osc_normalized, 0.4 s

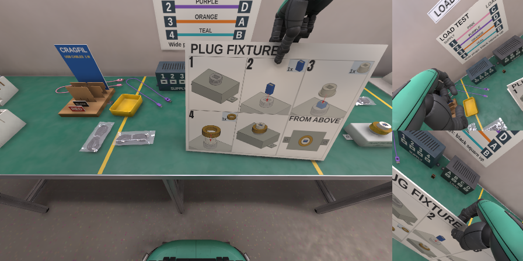R 514 -185 259, -28 0 -96, 96 -3 -28, 0, tips 17 47 122, 21 59 125, 9 58 124, -10 42 56, -22 41 52. L 506 132 470, 0 0 -100, -100 0 0, 11, tips 18 -28 107, 18 -65 107, 6 -43 74, -10 -40 66, -21 -39 60. Base. Head 0 35. Camera 192 0 389, 65 0 -76, 0 -100 0

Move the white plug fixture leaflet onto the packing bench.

[-0.053, 0.002, 0.315, 0.000, 0.000, 0.000, 1.00, 0.000, 0.000, 0.000, 0.000, 0.000, 0.000, 0.000, 0.000, 0.000, -0.002, 0.005, -0.006, -0.002, 0.006, -0.005, 0.000, 0.000, 0.000, 0.000, 0.000, 0.000, 0.76, 0.000, 0.000, 0.000, 0.000, 0.000, 0.000, 0.000, 0.000, 0.000, 0.000, 0.000, 0.000, 0.000, 0.000, 0.000, 0.000, 0.000, 0.000, 0.000, 0.000]
